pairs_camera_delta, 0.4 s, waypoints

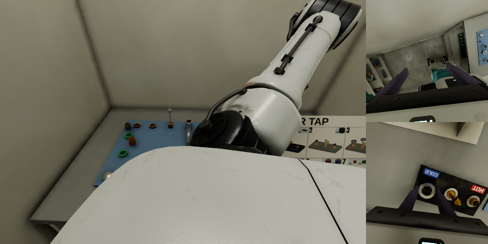R 390 -14 727, 0 80 60, -100 2 -4, 55. L -278 151 -184, 0 80 60, 18 -59 79, 128. Base. Head -79 37. Camera 1389, 0 -80 -60

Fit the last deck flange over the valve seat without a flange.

R: position x=-1 y=+7 z=+6 rotation rx=-0.1 ry=+1.7 rz=+1.4 grip=-8 | L: position x=+0 y=+0 z=+0 | base forward=+0 left=+0 turn_left=+0.0
